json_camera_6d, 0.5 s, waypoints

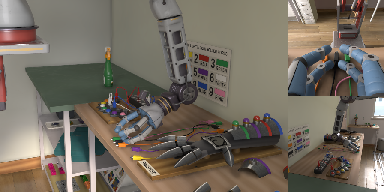R -67 127 1141, -80 56 -23, -42 -24 88, 15, tips 18 -16 147, 18 15 147, -18 11 146, -18 -12 146. Base. Camera 451, 1 -96 -26
{"arm": {"position": [-0.067, 0.127, 1.141], "rotation": [-0.434, -0.794, -0.426, -0.416, -0.242, 0.876], "gripper": 0.015, "thumb": [0.018, -0.016, 0.147], "index": [0.018, 0.015, 0.147], "middle": [-0.018, 0.011, 0.146], "ring": [-0.018, -0.012, 0.146]}, "base": [0.000, 0.000, 0.000]}

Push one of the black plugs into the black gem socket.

{"arm": {"position": [-0.067, 0.127, 1.141], "rotation": [-0.433, -0.794, -0.426, -0.416, -0.243, 0.876], "gripper": 0.026, "thumb": [0.018, -0.021, 0.147], "index": [0.018, 0.022, 0.147], "middle": [-0.021, 0.003, 0.142], "ring": [-0.021, -0.003, 0.142]}, "base": [0.000, -0.001, 0.000]}
